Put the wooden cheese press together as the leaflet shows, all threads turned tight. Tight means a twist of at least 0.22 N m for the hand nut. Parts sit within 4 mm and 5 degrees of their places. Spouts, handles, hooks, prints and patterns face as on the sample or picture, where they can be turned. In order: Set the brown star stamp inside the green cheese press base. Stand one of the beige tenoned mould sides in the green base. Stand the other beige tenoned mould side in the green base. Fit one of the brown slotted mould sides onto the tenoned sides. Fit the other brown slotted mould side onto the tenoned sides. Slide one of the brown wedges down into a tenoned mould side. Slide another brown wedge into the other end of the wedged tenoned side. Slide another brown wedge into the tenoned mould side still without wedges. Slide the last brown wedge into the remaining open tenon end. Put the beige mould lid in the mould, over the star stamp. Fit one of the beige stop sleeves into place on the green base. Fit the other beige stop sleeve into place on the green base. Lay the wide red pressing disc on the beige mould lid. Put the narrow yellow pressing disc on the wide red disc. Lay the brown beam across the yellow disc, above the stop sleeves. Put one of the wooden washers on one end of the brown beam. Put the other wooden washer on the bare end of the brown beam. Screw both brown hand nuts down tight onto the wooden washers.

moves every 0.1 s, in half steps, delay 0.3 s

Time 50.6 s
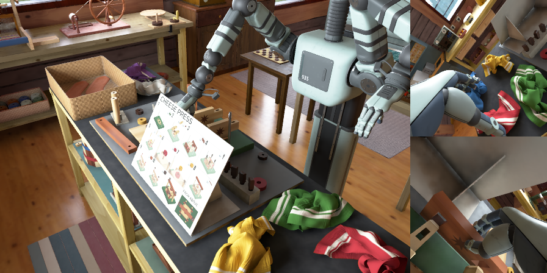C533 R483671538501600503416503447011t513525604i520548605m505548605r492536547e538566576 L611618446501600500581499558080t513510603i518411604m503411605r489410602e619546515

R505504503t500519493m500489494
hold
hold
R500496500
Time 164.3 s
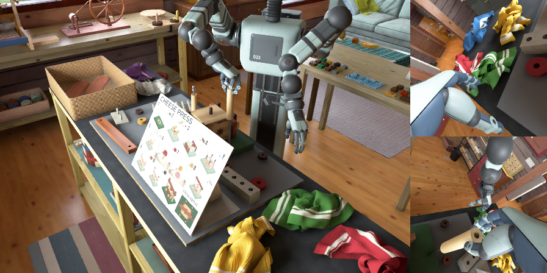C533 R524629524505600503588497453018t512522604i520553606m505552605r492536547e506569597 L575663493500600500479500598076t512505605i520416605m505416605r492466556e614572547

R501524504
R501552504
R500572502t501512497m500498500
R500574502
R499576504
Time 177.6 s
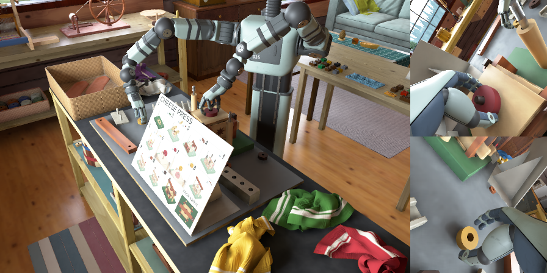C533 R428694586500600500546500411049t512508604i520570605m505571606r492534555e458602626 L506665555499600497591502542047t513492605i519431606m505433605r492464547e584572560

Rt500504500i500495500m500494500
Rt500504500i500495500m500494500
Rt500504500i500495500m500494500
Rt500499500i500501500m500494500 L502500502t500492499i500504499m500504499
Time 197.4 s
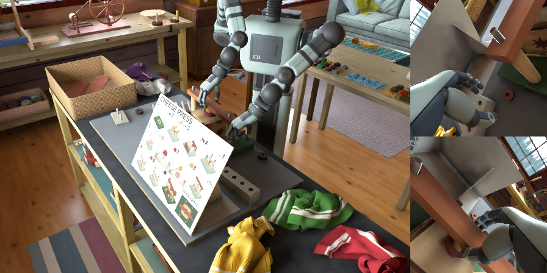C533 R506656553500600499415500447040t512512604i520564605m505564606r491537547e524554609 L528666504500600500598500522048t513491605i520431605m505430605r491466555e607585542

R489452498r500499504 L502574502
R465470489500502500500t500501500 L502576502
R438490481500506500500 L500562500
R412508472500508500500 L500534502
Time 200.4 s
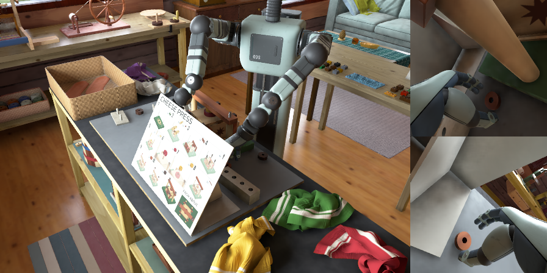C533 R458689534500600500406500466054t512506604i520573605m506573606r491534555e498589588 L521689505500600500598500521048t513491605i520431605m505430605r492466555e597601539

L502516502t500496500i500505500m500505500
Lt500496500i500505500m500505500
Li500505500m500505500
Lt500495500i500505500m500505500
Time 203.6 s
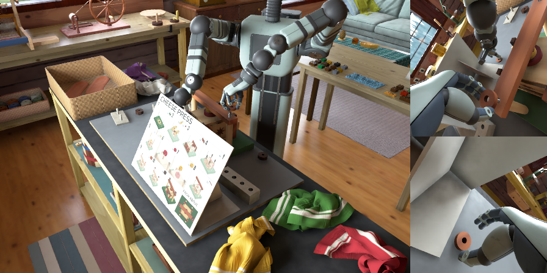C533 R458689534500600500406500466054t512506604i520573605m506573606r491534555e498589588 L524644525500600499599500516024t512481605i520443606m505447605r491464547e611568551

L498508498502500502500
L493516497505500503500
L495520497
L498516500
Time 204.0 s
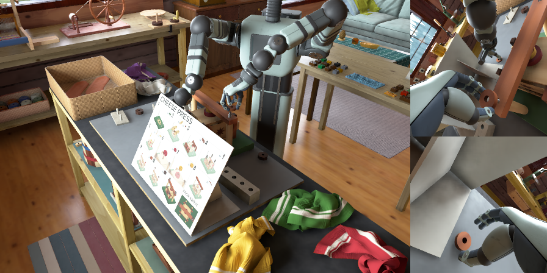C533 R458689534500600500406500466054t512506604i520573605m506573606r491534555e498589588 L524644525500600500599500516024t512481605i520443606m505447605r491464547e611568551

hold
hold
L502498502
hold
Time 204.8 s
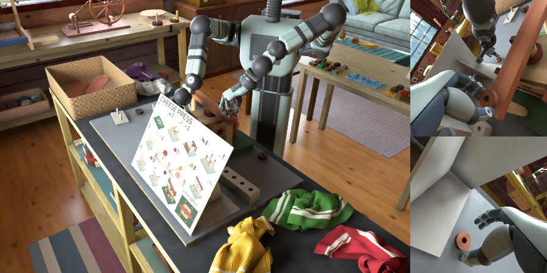C533 R458689534500600500406500466054t512506604i520573605m506573606r491534555e498589588 L523648524499600502599501516024t512481605i520443606m505447605r491464547e610571549

L502518502
L500512502
hold
Lt501486497i499510497r500499500
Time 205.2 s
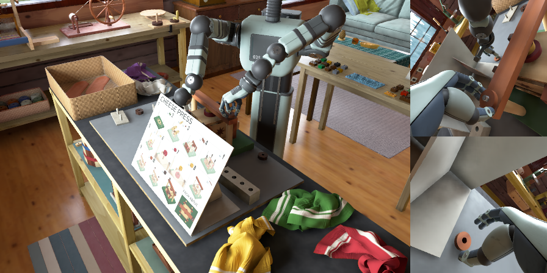C533 R458689534500600500406500466054t512506604i520573605m506573606r491534555e498589588 L523651524499600502599501516024t512481605i520443606m505447605r491464547e610572548

Lt502484496i499511497m500503499
R500502500t500503500i500498500m500498500 Lt502483496i499512497m499504499
R500514502t500506500i500495500m500495500
R501526504
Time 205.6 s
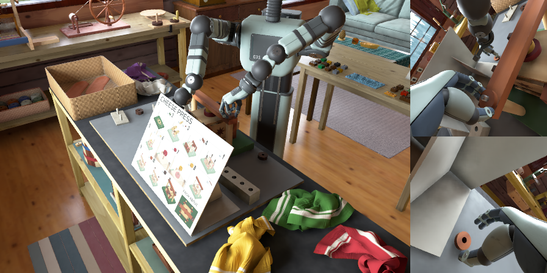C533 R458689534500600500406499466054t512506604i520573605m506573606r491534555e498590588 L523652524499600502599501516023t512481605i520443606m505447605r491464547e609572548

R501532504t500505500i500495500m500495500 Li498512496m500503499
R500530502502500500500t500504500i500495500m500495500
R500518502t500504500i500495500m500494500
Rt500504500i500495500m500494500
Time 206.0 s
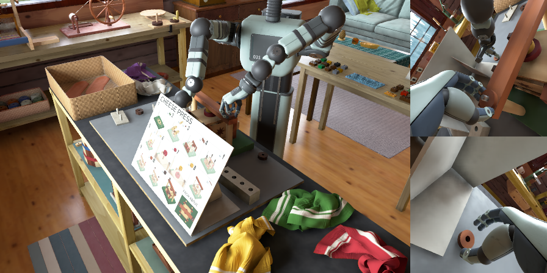C533 R458693534500600500406500466044t512511604i520568605m505568606r491534555e498593587 L523652524499600502599501516023t512481605i520443606m504448605r491463547e609572548

Rt500504500i500495500m500495500
Rt500504500i500495500m500494500
Rt500504500i500495500m500494500
Rt500504500i500495500m500495500 Lt502487497i499509498m500502500
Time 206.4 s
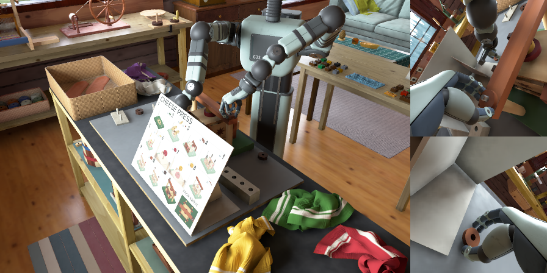C533 R458695534500600500406500466035t512515604i520563605m506563605r491534555e498595586 L523652524499600502599501516023t512481605i520443605m505448605r491463547e609572548

Rt500499500i499495500m500499500 L500500502t501495499i500503499m500501500
Rt501506499i499498499m500497499 L500498502t500501500i500499500m500500499
Rt501513498i499495499m500494498r500500498 Lm500499500
Rt502519496i499493498m499492497 Lt500501500i499499500m500499500
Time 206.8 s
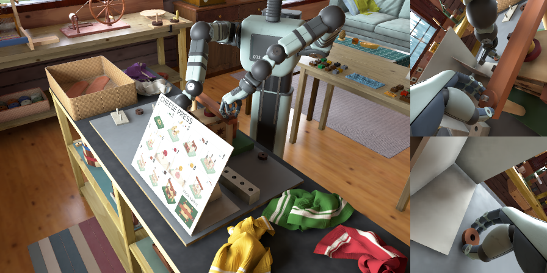C533 R458695534499600500406500466029t512517605i521558606m506559606r491534555e498595586 L523652524499600502599501516023t512481605i520443606m505448605r491463547e609572548

Rr500500497 Lt500501500m500498500
R500498502t502519495i499491498m499491497 Lt500503500i500497500m500497500
R500476502r500500498 Lt500507500i500494500m500491500r500501502
R501450504500502500500t501515497m501494499r500500498 L500494502t501508500i500492500m500488501r500502505
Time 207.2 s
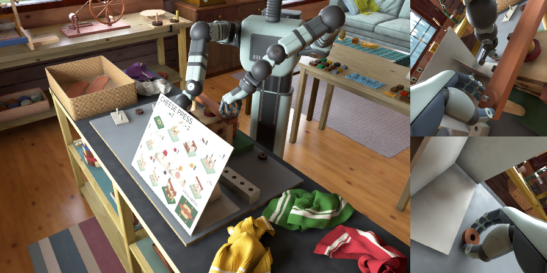C533 R458695534500600500406500466026t512519604i520557605m505556605r491534553e498595586 L523652524499600502599501516027t512483605i520441606m505446605r491463547e609572548

R504422509498508500500t501512498i499492498m501495499r500500498 L502476502m500490500r501502505
R512408516498514500500r500500498 L503454503t501502500m501494500r501502506
R521404530500520500500r500501498 L504446501t500499500
R528410545502524500500r500501498 L510452498r500500503
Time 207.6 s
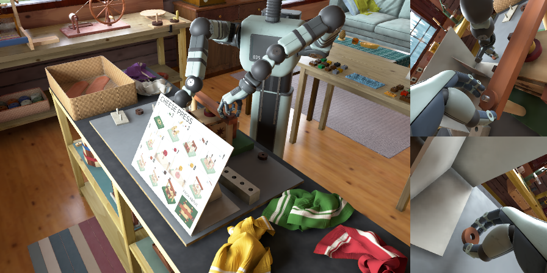C533 R458687535500600500405500469026t512519605i521557606m505557605r491534551e499588589 L523650524499600502599501516043t512490605i520434606m505435605r491465551e610571549

R536416553500528500500t502514497 L524472487500498500500
R540424561500530500500t502515496i498492498m500494498r500501498 L541494472500494500500t500499500
R545430566500532500500t502517495i498491497m499493497 L562520464500488500500
R548432569502532500500t502518495i498490497m499492497r500501499 L575540461500482500500
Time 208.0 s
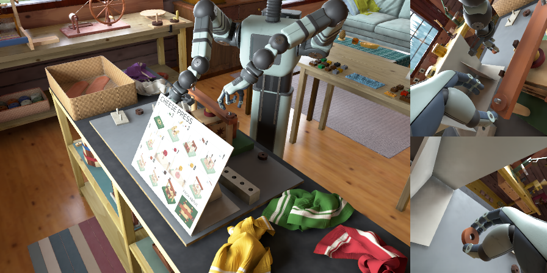C533 R463668543500600500401500485026t512519605i521557606m506557605r491535548e503572595 L525641523499600502599501517044t513490605i520433606m506433605r492466555e613567551

R549436571502532500500 L577558470500478500500e549524479
R549438573500532500500r500501500 L574572484500478498500e544528478
R548444577500530500500 L566584500498476498500
R547450582502530498500 L556592510498476498500
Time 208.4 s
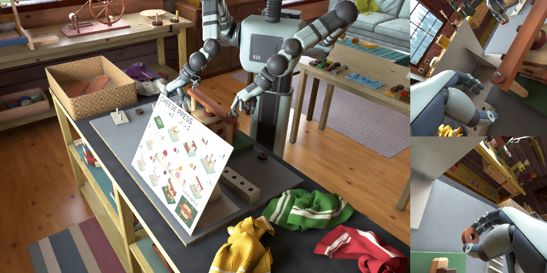C533 R473654556500600500400500508025t512519604i520557605m505556605r491536547e509560604 L539648515498600502596501528044t513489605i520433606m506433605r492466555e622570548

R545462582502526498500 L549592516500478498500
R542476579500520498500 L546588514500482498500
R534496568500514500500 L539572510500486498500
R522510554502510500500 L530552508500492498500
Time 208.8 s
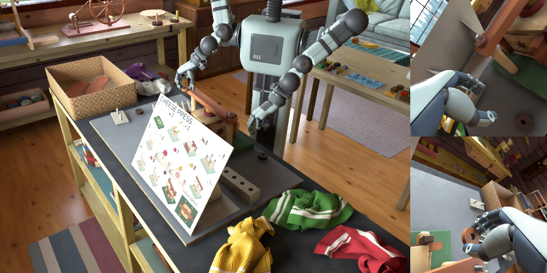C533 R482644570500600500404500526025t512519604i520557605m505556605r491536547e512553613 L550664515499600500591501542044t513489605i520433606m506433605r492466555e628574545

R511510530502506500500t501515496i499491498m501494498 L515528503498496500500
Rt501512497i499492498m501496498
Rm500496499 L498500502500500500500
R498500502
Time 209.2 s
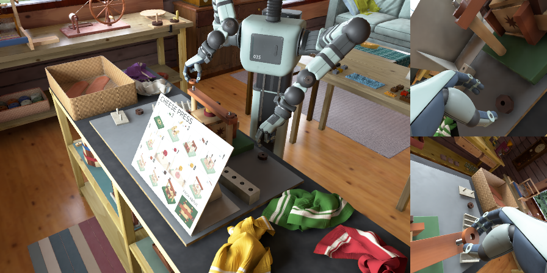C533 R488644583500600500407500536025t512519604i520557605m505556605r491536547e513548621 L558678516500600500587500549044t513489605i520433606m506433605r492466555e630582541

Rm500495499
hold
hold
hold
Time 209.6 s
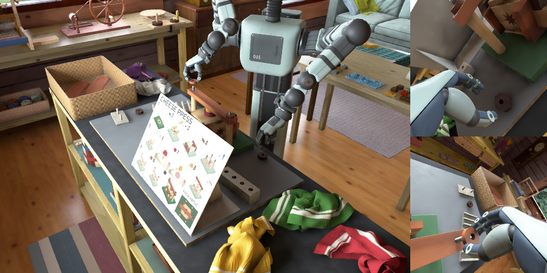C533 R488644583500600500407500536026t512519604i520557605m505557605r491536547e513548621 L558679516500600500587500550044t513489605i520433606m506433605r492466555e630582541

R499502504 L498498502
hold
hold
hold
R502510498504500501500
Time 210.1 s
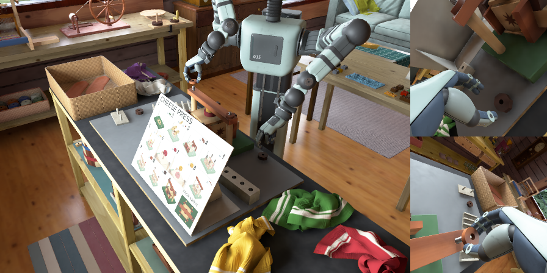C533 R488644583500600500407500536026t512519604i520557605m505557605r491536547e513548621 L557679516500600500587500549044t513489605i520433606m506433605r492466555e630582541

R503520493508500500500
R503524495
R502520500
R501510504500500500500
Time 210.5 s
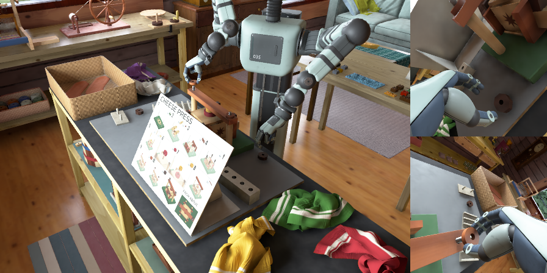C533 R488646583500600503407499536026t512519604i520557605m505557605r491536547e514550617 L557678516500600500587500549044t513489605i520433606m506433605r492466555e630582541

hold
hold
R500500502
L500498502
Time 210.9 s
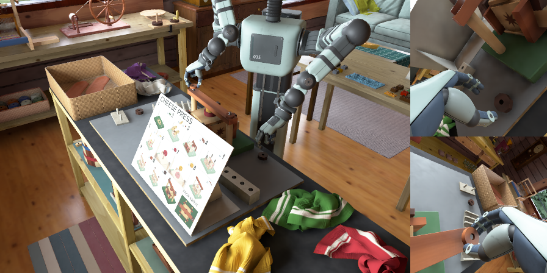C533 R488649582500600504407498536026t512519604i520557605m505557605r491536547e513551615 L557678516500600500587500549044t513489605i520433606m506433605r492466555e630582541

R498508502
R498516502
R498520502t503513497
R500518502
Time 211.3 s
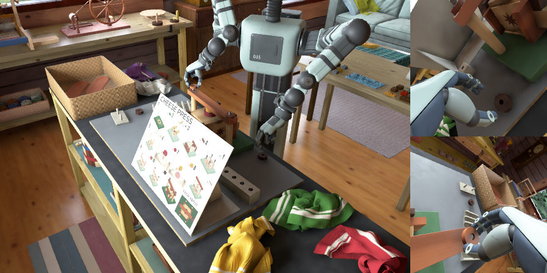C533 R489649582500600504407498536026t512519604i520557605m505557605r491536547e513551615 L557678516500600500587500549044t513489605i520433606m506433605r492466555e630582541

hold
R501508504
Rt502515497i498491498m500494498
Rt502517496i498490497m500493497
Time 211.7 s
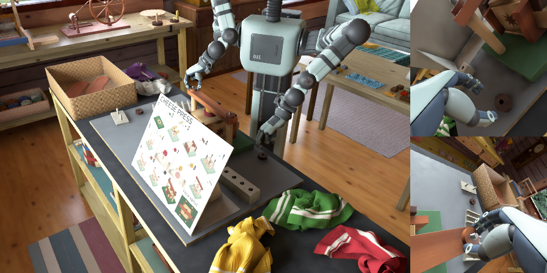C533 R489652582500600504407498536026t512519604i521557605m505557605r491536547e513552613 L558678516500600500587500549044t513489605i520433606m506433605r492466555e630582541

hold
Lt500502500i499496500m499503499
Rt503517496 Lt500509501i497489501m499517490
Lt500516500i495483500m499528474
Lt500518499i495483498m500526466
Lt500513498i495489497m501514471
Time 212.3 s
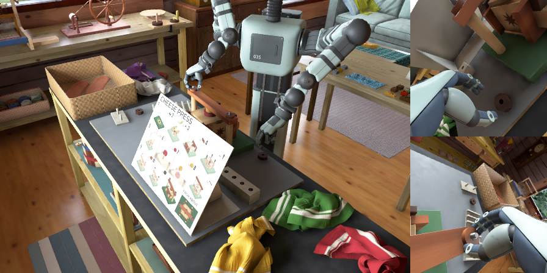C533 R489652582500600504407499536025t512519604i520557605m505556605r491536547e512553613 L558678516500600500587500549044t513490605i520431606m505435605r492466555e630582541

Lt500507498
Lm500502493
Lm500500495
hold
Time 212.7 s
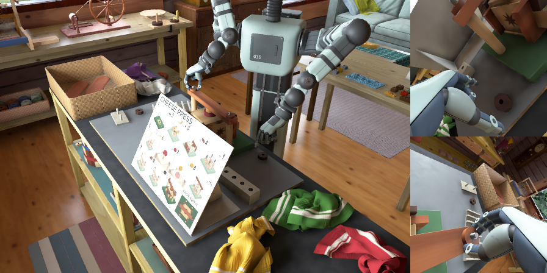C533 R489652582500600504407499536025t512519604i520557605m505556605r491536547e512553613 L558678516500600500587500549057t513508604i514413605m505463572r492466555e630582541

hold
hold
hold
hold
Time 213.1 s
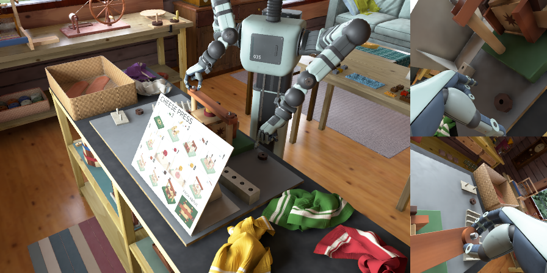C533 R489652582500600504407499536025t512519604i520557605m505556605r491536547e512553613 L558678516500600500587500549059t513510603i513413604m505463563r492466555e630582541

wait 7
R498502502t502510498i499494499m500496499 L498514502t500492501i500503501
R498498502t500501500i500499500m500499500 L498530502t500490501i500507501
Rt500499500i500501500m500501500 L500536502t500491501i500510501
L500530502t500493500i500504500
Rt500499500i500501500m500501500 L500518502
Ri500501500m500501500 Lt500497500i500501499
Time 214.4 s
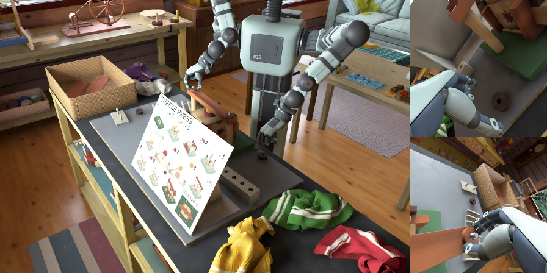C533 R488652582500600504407499536026t513519604i520558605m505557605r491536547e512552613 L557682516500600500587500549052t513504604i513416605m505463563r492466555e629584540

Rt500496500i500505500m500505500 Lt500497500i500501500
R501496504t500492500i500508500m500510500r500499504 Lt500493501i500506501m500500499
R500480502t500494500 Lt500500501i500501500m500500499
R500464502t501497500m500505500r500499504 Lt500498500i500503500
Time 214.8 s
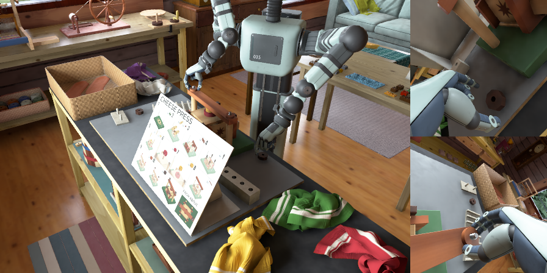C533 R488652582500600504407498536030t512517604i520559605m506558605r491536547e513552613 L557686516500600500587500549042t513497604i513422605m505463563r492466555e628586539

R499452504r500499504 Lt500492500i500508500m500500498r500500498
R497450503r500499504 Lt501484499i501515500m500500497
R483466496 Lt500504500i500498500m500500501r500500501
R467488489r500499502 L500500502
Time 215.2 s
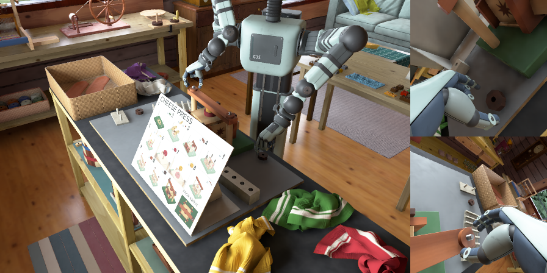C533 R488647582500600504407498536044t512511604i520567605m506567605r491535551e514549617 L557686516500600500587500549037t513494605i513425606m505463562r492466555e628586539

R449506483498500500500
R436520481 Li500496499
R434540488496500499500e449528472
R436560498
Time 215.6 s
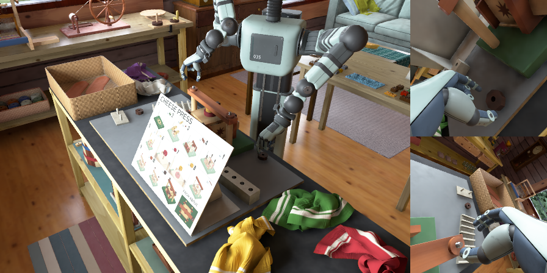C533 R485641581500600504407498536044t513511604i520567605m506567605r491534555e514549619 L558686516500600500587500549033t513492605i513428606m505463561r492466555e628586539

R444570506496498501500
R455570508496498501500
R469558509
R481540506
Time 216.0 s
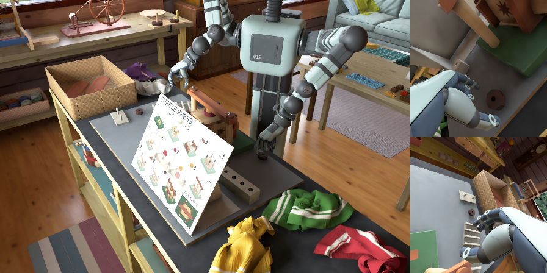C533 R470651578500600502407500536044t513511604i520567605m506567605r491534555e503556613 L557686516500600500587500549040t513497605i513424605m505463562r492466556e628586539

R489520507498500500500
hold
R500500502
hold
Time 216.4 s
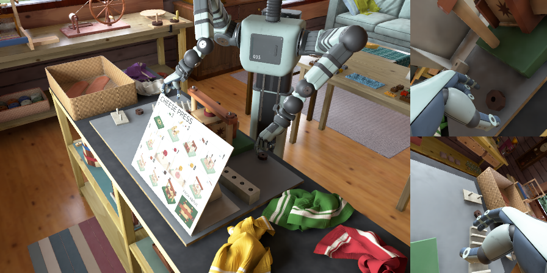C533 R465661579500600501406500535044t513511604i520567605m506567605r491534555e498560609 L557686516500600500587500549040t513497605i513424605m505463562r492466556e628586539

L500500502i500503500
L495506505500508500500t500496500i500506500
L492516510500514498500i500506500
L494528510498512498500i500506500e492528490
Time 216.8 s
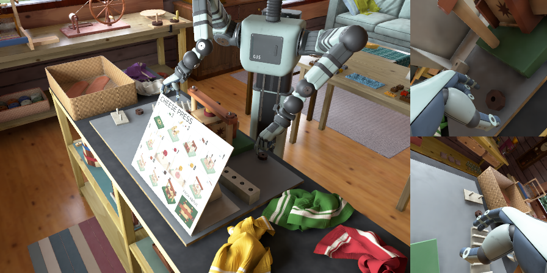C533 R464662579500600500406500535044t513511604i520567605m506567605r491534555e497561609 L557686516500600500587500549040t513497605i513425605m505463562r492466556e628586539

L497534505t500497500i500505500
L500524502i500505500
Lt500497500i500505500
Lt500497500i500505500
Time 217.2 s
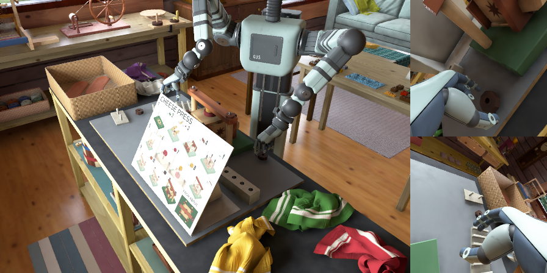C533 R464663579500600500406500535044t513511604i520567605m506567605r491534555e497561609 L556691517500600500590500543032t513493605i513432605m505463562r492466556e627591537

Lt500496500i500505500
Lt500496500i500505500
Rt500498500i499503500m499497499 Lt500496500i500504500
Rt500492501i497510501m499485491 Lt500495500i500504500
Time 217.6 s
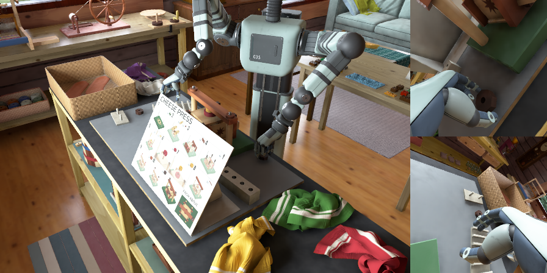C533 R464662579500600500406500535044t513511604i520567605m506567605r491534555e497561609 L556692517500600499590500543027t513490605i513437605m505463562r492466556e626592537

Rt500485500i496517500m499473477 Lt500498500i500501500
Rt500482499i495518498m500474463 Lt500496499i500504499m500500498r500500498
Rt500486498i495512497m501484467 Lm500500497
Ri496506498 Lt500495499i500506499r500500497
